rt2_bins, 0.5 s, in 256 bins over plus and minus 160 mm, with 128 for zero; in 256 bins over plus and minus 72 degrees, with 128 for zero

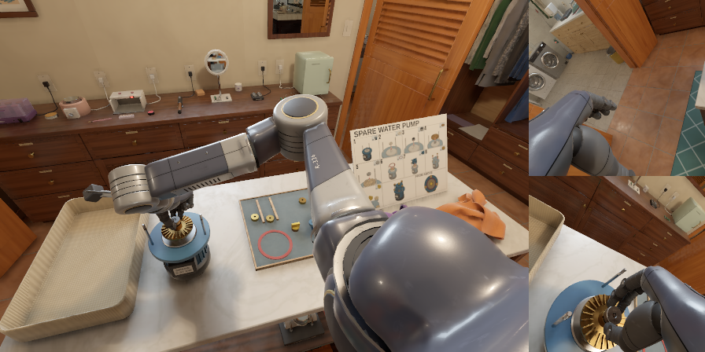R 533 -150 183, 1 1 -100, 72 -70 0, 18, tips 14 28 124, 24 61 125, 6 61 125, -10 43 56, -22 42 51. L 379 442 316, 0 0 -100, -94 -35 -1, 96, tips 15 12 123, 21 -106 124, 4 -106 125, -13 -107 122, -28 -104 102. Base. Head -43 40. Camera 79 -40 660, 57 -53 -63, -68 -73 0

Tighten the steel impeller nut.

0 128 128 128 128 128 111 187 127 116 131 129 137 130 128 138 131 128 128 128 128 128 128 128 128 128 128 128 128 0 128 128 128 128 128 128 128 128 128 128 128 128 128 128 128 128 128 128 128 128
